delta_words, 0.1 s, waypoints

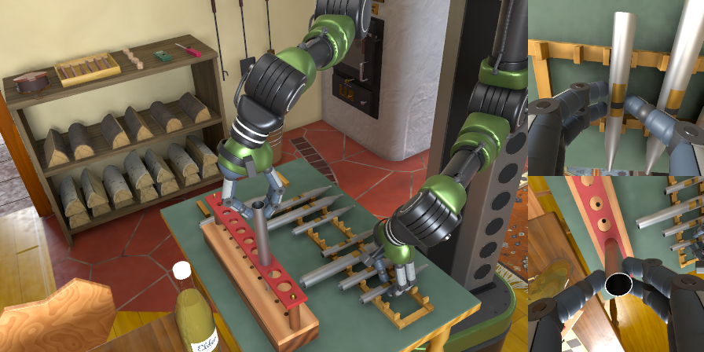R -54 505 643, 9 100 3, 96 -9 25, 14, tips 0 -17 145, 12 15 147, -12 14 146. L 202 741 663, 1 100 0, -48 1 88, 13, tips 0 16 145, 12 -14 146, -12 -14 147. Base. Camera 767, -5 56 83, 100 8 0

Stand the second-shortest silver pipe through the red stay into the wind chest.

R down 8 near 1 close 14t500515494i500485494m500486494 L up 17 tipaway 1 close 13t500482492i500511495m500515494 B500501500
